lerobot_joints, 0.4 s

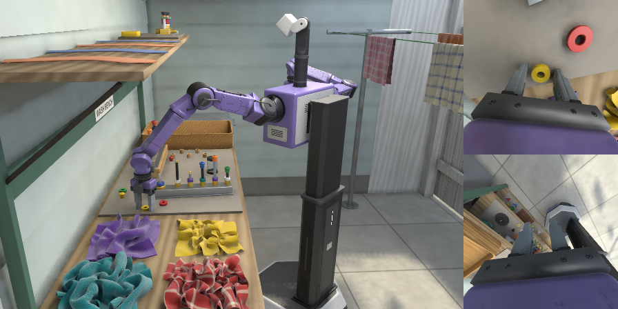R joints 141 94 59 117 42 140 43, 383 -430 272, 0 0 -100, -95 -32 0, 33. L joints 142 59 -40 74 1 -47 66, 293 712 26, 0 0 -100, -93 -36 0, 50. Torso joints 812. Base. Camera -924 1494 749, 64 -69 -33, -73 -68 0
{"right_j1.pos": 140.8, "right_j2.pos": 94.3, "right_j3.pos": 58.7, "right_j4.pos": 117.3, "right_j5.pos": 42.4, "right_j6.pos": 139.7, "right_j7.pos": 42.7, "right_grip.pos": 35, "left_j1.pos": 142.1, "left_j2.pos": 59.1, "left_j3.pos": -39.6, "left_j4.pos": 73.8, "left_j5.pos": 0.7, "left_j6.pos": -47.5, "left_j7.pos": 65.9, "left_grip.pos": 54, "t1.pos": 812.0, "forward.pos": 0.0, "left.pos": 0.0, "turn_left.pos": 0.0}

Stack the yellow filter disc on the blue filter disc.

{"right_j1.pos": 140.8, "right_j2.pos": 94.3, "right_j3.pos": 58.7, "right_j4.pos": 117.3, "right_j5.pos": 42.4, "right_j6.pos": 139.7, "right_j7.pos": 42.7, "right_grip.pos": 35, "left_j1.pos": 142.0, "left_j2.pos": 59.2, "left_j3.pos": -39.5, "left_j4.pos": 73.7, "left_j5.pos": 0.7, "left_j6.pos": -47.5, "left_j7.pos": 65.9, "left_grip.pos": 24, "t1.pos": 812.0, "forward.pos": 0.0, "left.pos": 0.0, "turn_left.pos": 0.0}
